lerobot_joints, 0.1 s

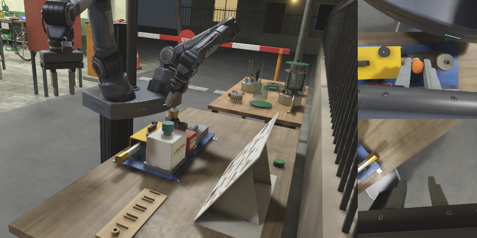R joints -3 18 -56 82 2 72 -41, 352 -539 337, 0 0 -100, -17 -99 0, 36. L joints 8 53 52 117 -39 63 -92, 260 4 191, -40 -9 -91, -24 97 0, 19. Torso joints 580. Base. Camera 1195 -920 592, -64 68 -35, 71 70 7
{"right_j1.pos": -2.9, "right_j2.pos": 17.5, "right_j3.pos": -56.5, "right_j4.pos": 81.9, "right_j5.pos": 1.8, "right_j6.pos": 72.5, "right_j7.pos": -40.8, "right_grip.pos": 33, "left_j1.pos": 8.4, "left_j2.pos": 52.9, "left_j3.pos": 52.4, "left_j4.pos": 117.3, "left_j5.pos": -39.0, "left_j6.pos": 63.3, "left_j7.pos": -92.1, "left_grip.pos": 18, "t1.pos": 579.6, "forward.pos": 0.0, "left.pos": 0.0, "turn_left.pos": 0.0}

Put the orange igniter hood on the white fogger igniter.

{"right_j1.pos": -2.9, "right_j2.pos": 17.5, "right_j3.pos": -56.5, "right_j4.pos": 81.8, "right_j5.pos": 1.8, "right_j6.pos": 72.5, "right_j7.pos": -40.8, "right_grip.pos": 33, "left_j1.pos": 8.0, "left_j2.pos": 54.9, "left_j3.pos": 50.1, "left_j4.pos": 117.8, "left_j5.pos": -41.3, "left_j6.pos": 61.0, "left_j7.pos": -91.6, "left_grip.pos": 10, "t1.pos": 579.6, "forward.pos": 0.0, "left.pos": -0.1, "turn_left.pos": 0.0}
